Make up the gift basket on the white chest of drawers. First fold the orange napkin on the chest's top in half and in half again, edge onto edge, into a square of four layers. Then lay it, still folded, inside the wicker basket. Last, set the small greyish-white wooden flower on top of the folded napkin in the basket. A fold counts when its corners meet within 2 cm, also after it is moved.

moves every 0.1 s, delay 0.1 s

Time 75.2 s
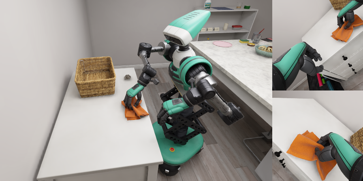C534 R500655436502598483410494456000t518550617i521564624m504564623r488573621l472566609e517609541 L536633388486599500599514499017t515479624i522450625m504443625r488426622l472425609e623644411

Rt501513493m500492498r500497500l500498500
Rt501514493i500482494r500497500l500498500
Rm501492498
Rr500497500l500498500
Rt501515492i499481493m500491498
Rm500491498
Rr499497500
hold
Rr500497500
hold
Rt501516492r500497500
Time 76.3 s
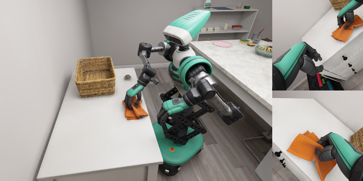C534 R500654436503598482410495456000t518550617i520564625m504562623r488567621l472561609e517609542 L536633389486599500599514499017t515479624i522450625m504443625r488426622l472425609e623644411

hold
Rr500497500
Ri500480493
R502507500r500497500l500499500
hold
Rm500490497r500497500
hold
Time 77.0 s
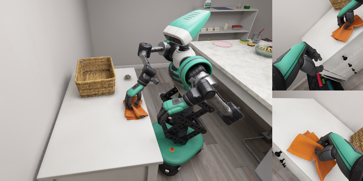C534 R500654436503598482410495456000t519551618i521565625m504562624r488564621l472560609e517609542 L536633389486599500599514499017t515479624i522450625m504443625r488426622l472425609e623644411

Rr500497500
Rt501516491i499479492
Rr500497499
hold
hold
hold
hold
hold
hold
hold
hold
hold
hold
R502506500
hold
hold
hold
hold
hold
hold
hold
hold
R501505500
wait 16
R502496500
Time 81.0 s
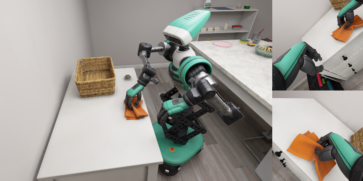C534 R500654436503598483410495456000t519551618i521565625m503561624r488560620l472560609e517609541 L536633388486599500599514499017t515479624i522450625m504443625r488426622l472425609e623644411

R502487500
R500480501t501517491l501499500
R499477503i499479492m501490496
R497476505
R497475507l500499500e501481505
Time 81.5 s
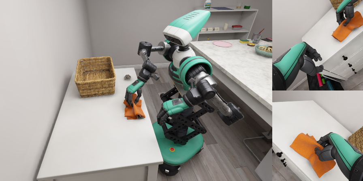C534 R501647436504598483410496456000t519551618i522565625m503561625r488560620l473559609e517606542 L536633388486599500599514499017t515479624i522450625m504443625r488426622l472425609e623644411

R496477507t501518490i498478492m501489496e502477508
R497481507
R499489504
Rl500499500
Ri500477492
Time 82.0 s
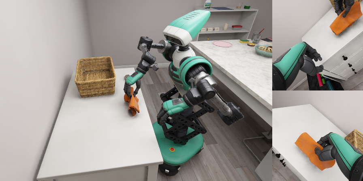C534 R499637439504598483410496456000t518550618i520565626m504560625r488560620l473559609e518598545 L536633388486599500599514499017t515479624i522450625m504443625r488426622l472425609e623644411

hold
Rm501489495
Rt501520489
hold
hold
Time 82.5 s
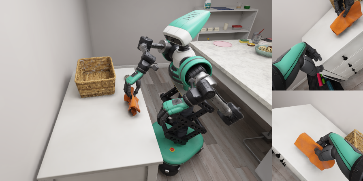C534 R499637439504598483410496456000t519550619i522564626m504561626r488560620l473558609e518598545 L536633388486599500599514499017t515479624i522450625m504443625r488426622l472425609e623644411

Rl500499500
Ri498477491
hold
hold
hold
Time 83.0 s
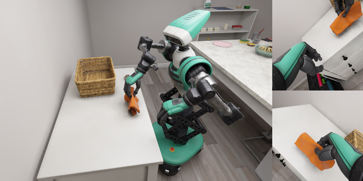C534 R499637439504598483410496456000t518550619i519565626m504560625r488560620l472557609e518598545 L536633388486599500599514499017t515479624i522450625m504443625r488426622l472425609e623644411

hold
hold
hold
R499487507500500501500
R498475514499499502500e498482515
R497467519498499503500e499474519
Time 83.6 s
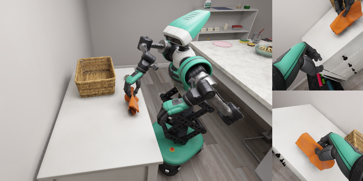C534 R499635440504598483410496456000t518550619i519565626m504560625r488560620l472557609e517598546 L536633388486599500599514499017t515479624i522450625m504443625r488426622l472425609e623644411

R497463521499500503500e501474522
R497462521499500503500e504472521
R497463520499500503500e505475521
R496463521499500503500e501485519
R494464522499500502500e498492519
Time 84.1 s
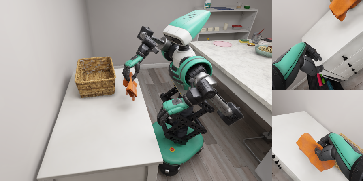C534 R497615451498598480411489456000t518550619i519565626m504560625r488560620l472557609e518583557 L536633388486599500599514499017t515479624i522450625m504443625r488426622l472425609e623644411

R488468525499500502500
R483473527499501502500
R477480527499501502500
R471488527
R467495527500501500500
